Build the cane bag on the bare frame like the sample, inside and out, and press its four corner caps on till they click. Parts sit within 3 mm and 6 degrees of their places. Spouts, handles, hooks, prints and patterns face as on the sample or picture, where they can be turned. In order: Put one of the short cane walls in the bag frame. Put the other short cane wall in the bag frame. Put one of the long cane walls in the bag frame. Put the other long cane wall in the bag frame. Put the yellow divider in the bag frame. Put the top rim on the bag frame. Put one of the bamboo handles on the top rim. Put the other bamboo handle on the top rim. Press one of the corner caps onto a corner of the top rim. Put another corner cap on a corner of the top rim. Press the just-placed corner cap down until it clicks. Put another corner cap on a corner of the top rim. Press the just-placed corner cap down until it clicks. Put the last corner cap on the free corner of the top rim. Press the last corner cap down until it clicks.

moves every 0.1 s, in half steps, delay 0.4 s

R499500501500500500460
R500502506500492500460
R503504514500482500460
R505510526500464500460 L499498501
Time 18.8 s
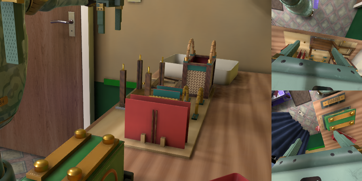C518 R457521332501600500540500591110e389494328 L479533519500600500539500592110e452504581

R508516537500446500469
R511520548500432500500
R511524554500426500500
R512526555501422501500
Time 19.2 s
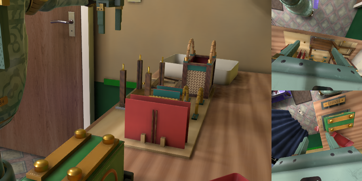C518 R457522334501600500531500595044e389494328 L479533519500600500539500592110e452504581

R512524555503422500500
R512522555501420499500
R512522555500422500500
R512524555500422500500
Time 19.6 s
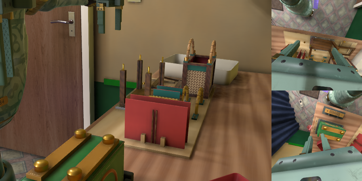C518 R460527344500600500479500598028e392495329 L479533519500600500539500592110e452503581

R512524555503422500500
R511524554503422500500
R511524554500422500500
R512524555500422500500
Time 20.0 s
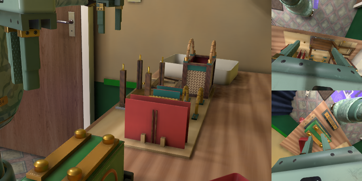C518 R462533357500600500427500568028e397496331 L479533519500600500539500592110e452503581

R512524555501422499500
R512524555501422499500
R512524555501422499500
R512524555501422499500
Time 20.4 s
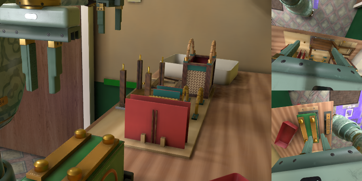C518 R465538369500600500401500515028e402497333 L479533519500600500539500592110e452503581

R512522555500422500500
R511522551500424500500
R511520548501430499500
R508516540501444499500
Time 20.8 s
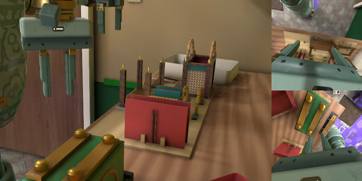C518 R468544381500600500410500456028e409497337 L479533519500600500539500592110e452503581

R505512528501460499500
R504506516500478500500
R501502504500492500500
hold
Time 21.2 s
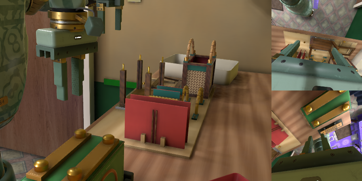C518 R470549392500600500447500415028e416497343 L479533519500600500539500592110e452503581

hold
hold
hold
hold
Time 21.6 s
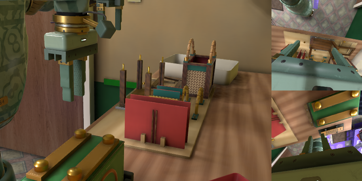C518 R471550395500600500460500408028e419497345 L479533519500600500539500592110e452503581

B501504500
B501511500
B502519500
B503526500
B504532500
B504538501
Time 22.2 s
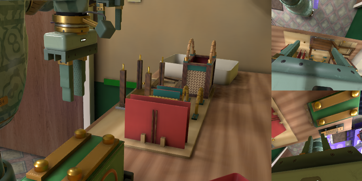C518 R471550395500600500460500408028e419498346 L479533519500600500539500592110e452503582

B505543501
B506548500
B506551500
B506555501
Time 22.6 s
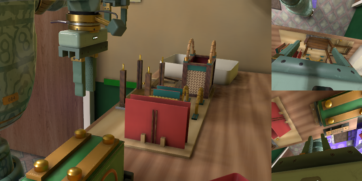C518 R477550405500600500460500408028e425498355 L485533529500600500539500592110e458503591

B507557501
B507557501
B507558500
B506558500
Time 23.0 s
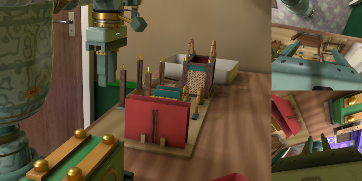C518 R487550423500600500460500408028e435498373 L495533547500600500539500592110e468503609

B506556501
B506553501
B506549501
B505544500
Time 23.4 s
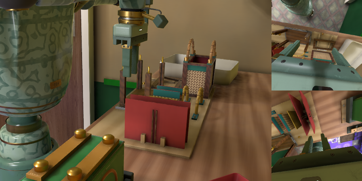C518 R500550445500600500460500408028e448498395 L508533569500600500539500592110e480503631

B505539500
B504533500
B503528501
B502521500
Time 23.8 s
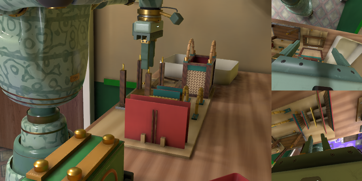C518 R512550466500600500460500408028e460498416 L519533590499600500539500592110e492503652

B502513500
B501506500
hold
hold
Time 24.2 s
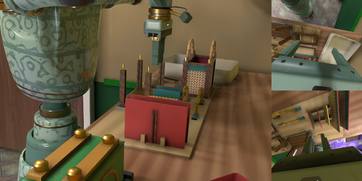C518 R520550480500600500460500408028e468498429 L527533604499600500539500592110e499503665

hold
hold
hold
hold
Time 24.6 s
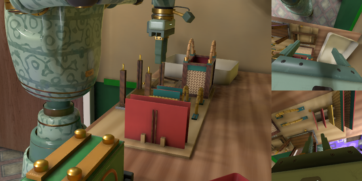C518 R522550483500600500460500408028e470498432 L529533606499600500539500592110e501503669

R503506497 L503512497500500500460
R511516495500498500500 L509526497500500500460
R520530492500496500500 L517546495500498500460
R526538489499494499500 L523564492500498500460
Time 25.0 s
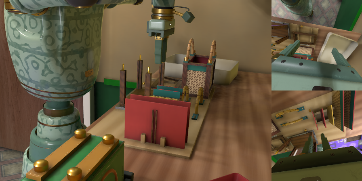C518 R522550483500600500460500408028e469498432 L529533607499600500539500592110e501503668

R527542488500494497500 L527580488500498500466e509522497
R524540488500494497500 L531590486e514536489
R519532490 L534594486499498499500e514554486
R514518495500498500500 L533596488499496499500e514564480
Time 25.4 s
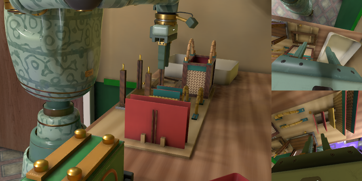C518 R525555481500600500462500407028e470499433 L531541606499600500538500593049e501504669

R506510497 L531596486
R501502499 L531592486501498499500
L527584488501498499500
L524570490
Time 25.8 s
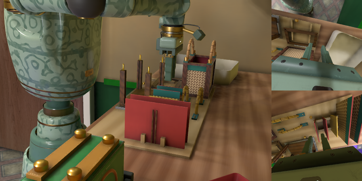C518 R530563479501600499465500406028e472504434 L538561603499600500537501593030e504512666

L518552493499498499500
L511534495
L504516499
hold
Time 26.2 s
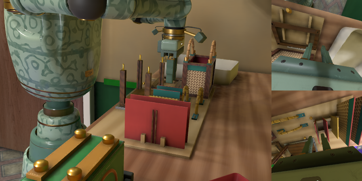C518 R530564479501600500466500406028e472505435 L545580600499600500535500594030e506527661

hold
hold
hold
L499498499
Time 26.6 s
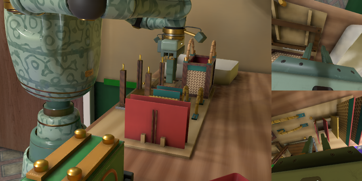C518 R530564479501600500466500406028e472505435 L547587599499600500534501594030e506533659

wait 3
R499510499
R500522497500500497500
R500538497
R499552499
R500558500
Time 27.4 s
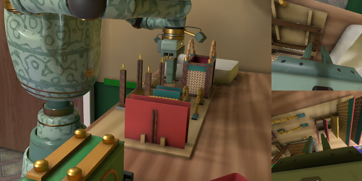C518 R530564479501600500466500406028e472505435 L547587599499600500534500594030e506533659

R500556500
R499542501
R497526500
R499512501
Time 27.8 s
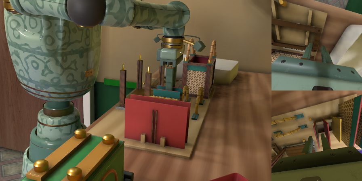C518 R531572478502600500466500406028e472509435 L547587599499600500534501594030e506533659

R499504501
hold
R499500499500500500472
hold
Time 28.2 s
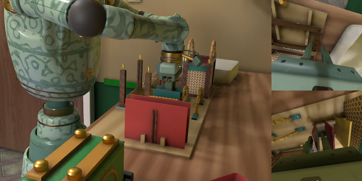C518 R531581478502600500466500406028e472515435 L547587599499600500534501594030e506533659

hold
R499498501
hold
hold
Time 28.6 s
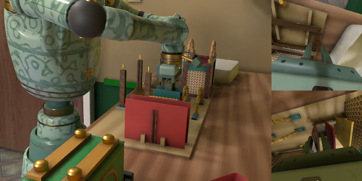C518 R531582478502600499466500406022e472515436 L547587599499600500534501594030e506533659

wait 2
R500486500
R500470500
R497452503
R496436504
R487416513
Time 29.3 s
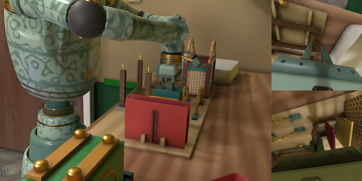C518 R530582478502600499466500406003e472515436 L547587599499600500534501594030e506533659

R478402521
R467402532
R457410539
R448418547
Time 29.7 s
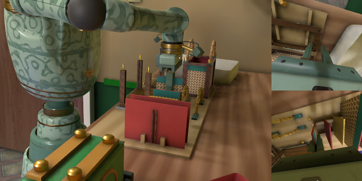C518 R530573478502600499466500406003e472510435 L547587599499600500534501594030e506533659

R443426556
R438436560
R438444560
R445464553500500503500
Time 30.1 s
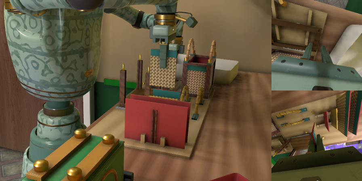C518 R523552485502600499466500406003e471498434 L547587599499600500534501594030e506533659

R456486543
R471508528 L500498500
R484518512
R493514504
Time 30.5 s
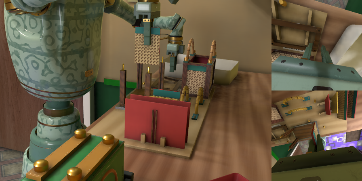C518 R511538497502600499466500406003e472490436 L547587599499600500534501594030e506533659

hold
R499502501
hold
R500500500
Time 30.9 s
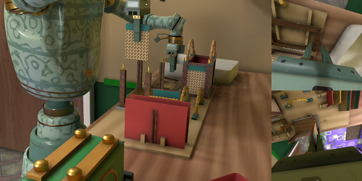C518 R504538504501600499466500406003e474491438 L547587599499600500534501594030e506533659

hold
hold
hold
R500508500
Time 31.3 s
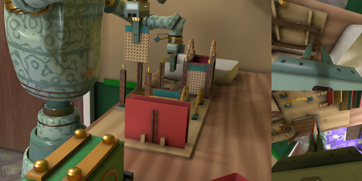C518 R504539504501600499466500406003e474492438 L547587599499600500534501594030e506533659

R500518500
R500524500
R500526500
R500526500
R500528500501500499500
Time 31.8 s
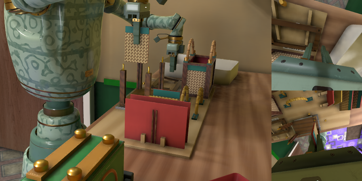C518 R504540504501600499466500406003e474492438 L547587599499600500534501594030e506533659

R500530500
R499534499
R500548500
R500564500
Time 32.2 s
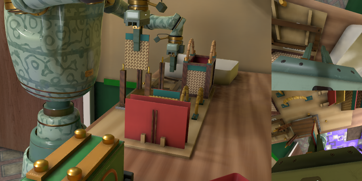C518 R504546504501600499466500406003e474495438 L547587599499600500534501594030e506533659

R500580500e500556500
R500584500
R500576500
R500556500
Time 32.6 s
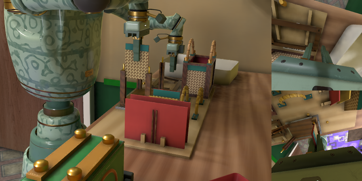C518 R504556504501600500466500406003e474501437 L547587599499600500534501594030e506533659

R500538500
R500524500
R500512500
hold
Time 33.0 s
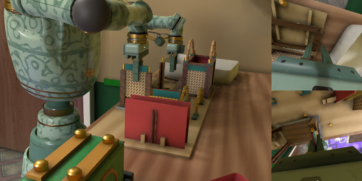C518 R504573504501600500466500406003e474512437 L547587599499600500534501594030e506533659

hold
R500500500500500500525
hold
hold
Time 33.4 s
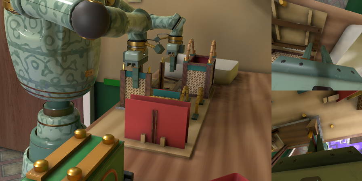C518 R504578504502600500466500406003e474516438 L547587599499600500534500594030e506533659

hold
R497496500
R497486500
R500472500
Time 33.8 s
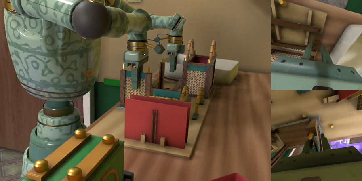C518 R505578503502600500466500406028e474516438 L547587599499600500534501594030e506533659

R500454500
R501436496
R507424487
R516422476
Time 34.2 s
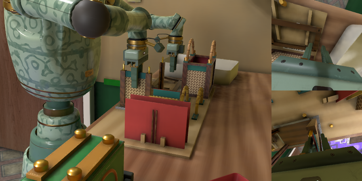C518 R504576503502600500466500406028e474515438 L547587599499600500534501594030e506533659

R526440461
R535460447
R541486433
R548506423
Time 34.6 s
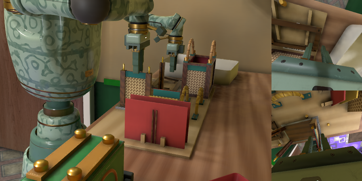C518 R506561502502600500466501406028e474507436 L547587599499600500534501594030e506533659

R551520420
R549526424
R542528434
R535526444
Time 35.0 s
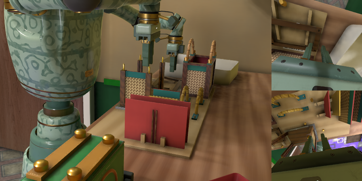C518 R514555489502600500466501406028e469500432 L547587599499600500534501594030e506533659

R523522464
R514518478
R506510492
R501504499
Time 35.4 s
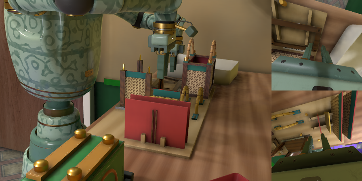C518 R524560473501600500466501406028e466502429 L547587599499600500534501594030e506533659

hold
hold
hold
hold
